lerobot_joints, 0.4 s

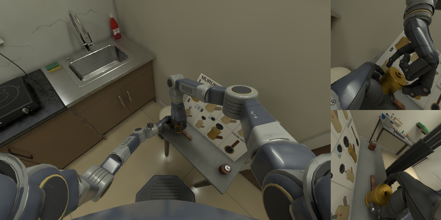R joints 2 66 -97 37 97 -100 -153, 451 -84 94, 0 0 -100, -98 -18 0, 64, tips 16 7 124, 24 86 125, 7 87 126, -10 41 66, -21 39 59. L joints 16 14 -47 45 125 -43 -49, 451 -79 47, -16 -95 -25, -99 17 0, 34, tips 15 -13 124, 15 -80 125, 6 -45 63, -10 -42 56, -22 -42 51. Torso joints 705. Base. Head 0 57. Camera 104 1 762, 54 0 -84, 0 -100 0
{"right_j1.pos": 1.8, "right_j2.pos": 66.0, "right_j3.pos": -96.7, "right_j4.pos": 37.2, "right_j5.pos": 96.8, "right_j6.pos": -100.3, "right_j7.pos": -153.3, "right_grip.pos": 67, "right_thumb_x.pos": 15.5, "right_thumb_y.pos": 6.9, "right_thumb_z.pos": 124.5, "right_index_x.pos": 24.1, "right_index_y.pos": 86.2, "right_index_z.pos": 125.3, "right_middle_x.pos": 6.7, "right_middle_y.pos": 86.5, "right_middle_z.pos": 125.7, "right_ring_x.pos": -9.6, "right_ring_y.pos": 40.6, "right_ring_z.pos": 65.8, "right_little_x.pos": -21.4, "right_little_y.pos": 39.4, "right_little_z.pos": 59.1, "left_j1.pos": 16.4, "left_j2.pos": 14.4, "left_j3.pos": -46.6, "left_j4.pos": 44.6, "left_j5.pos": 125.5, "left_j6.pos": -43.0, "left_j7.pos": -48.5, "left_grip.pos": 35, "left_thumb_x.pos": 15.4, "left_thumb_y.pos": -13.2, "left_thumb_z.pos": 124.2, "left_index_x.pos": 15.1, "left_index_y.pos": -79.9, "left_index_z.pos": 125.4, "left_middle_x.pos": 6.1, "left_middle_y.pos": -44.6, "left_middle_z.pos": 62.6, "left_ring_x.pos": -9.9, "left_ring_y.pos": -42.3, "left_ring_z.pos": 55.9, "left_little_x.pos": -21.9, "left_little_y.pos": -42.1, "left_little_z.pos": 50.8, "t1.pos": 704.5, "forward.pos": 0.0, "left.pos": 0.0, "turn_left.pos": 0.0, "pan.pos": 0.1, "tilt.pos": 57.3}

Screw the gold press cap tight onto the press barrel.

{"right_j1.pos": 1.2, "right_j2.pos": 66.0, "right_j3.pos": -96.9, "right_j4.pos": 36.8, "right_j5.pos": 96.1, "right_j6.pos": -100.5, "right_j7.pos": -154.9, "right_grip.pos": 49, "right_thumb_x.pos": 15.3, "right_thumb_y.pos": 14.9, "right_thumb_z.pos": 124.4, "right_index_x.pos": 23.1, "right_index_y.pos": 81.9, "right_index_z.pos": 125.3, "right_middle_x.pos": 6.6, "right_middle_y.pos": 82.1, "right_middle_z.pos": 124.8, "right_ring_x.pos": -9.7, "right_ring_y.pos": 40.5, "right_ring_z.pos": 65.0, "right_little_x.pos": -21.3, "right_little_y.pos": 39.5, "right_little_z.pos": 58.6, "left_j1.pos": 16.3, "left_j2.pos": 14.4, "left_j3.pos": -46.5, "left_j4.pos": 44.5, "left_j5.pos": 125.5, "left_j6.pos": -43.0, "left_j7.pos": -48.5, "left_grip.pos": 19, "left_thumb_x.pos": 16.3, "left_thumb_y.pos": -38.8, "left_thumb_z.pos": 120.2, "left_index_x.pos": 17.5, "left_index_y.pos": -54.1, "left_index_z.pos": 120.4, "left_middle_x.pos": 6.1, "left_middle_y.pos": -44.6, "left_middle_z.pos": 62.5, "left_ring_x.pos": -10.4, "left_ring_y.pos": -41.8, "left_ring_z.pos": 56.5, "left_little_x.pos": -21.2, "left_little_y.pos": -41.3, "left_little_z.pos": 51.4, "t1.pos": 704.6, "forward.pos": 0.0, "left.pos": 0.1, "turn_left.pos": 0.0, "pan.pos": 0.1, "tilt.pos": 57.3}
